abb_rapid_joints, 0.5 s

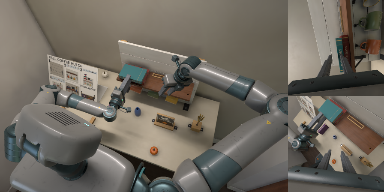R joints 106 42 -105 114 104 -61 34, 560 -108 411, 4 35 -93, 58 -77 -27, 40. L joints 51 37 -95 120 -43 -88 8, 648 143 320, 100 0 0, 0 0 -100, 35. Torso joints 845. Base. Camera 13 -217 1200, 52 22 -83, 36 -93 -2
T_ROB_R: MoveAbsJ [105.6,41.8,-105.4,114.2,103.7,-60.5,33.7], vmax, fine, tool0;
T_ROB_R: g_MoveTo 40.2;
T_ROB_L: MoveAbsJ [50.6,37.1,-95.0,120.2,-42.6,-87.6,7.7], vmax, fine, tool0;
T_ROB_L: g_MoveTo 35.5;
Set_torso [844.7];
Set_base [0.0,0.0,0.0];

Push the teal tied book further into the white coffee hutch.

T_ROB_L: MoveAbsJ [52.1,36.6,-94.6,117.2,-41.0,-85.4,8.9], vmax, fine, tool0;
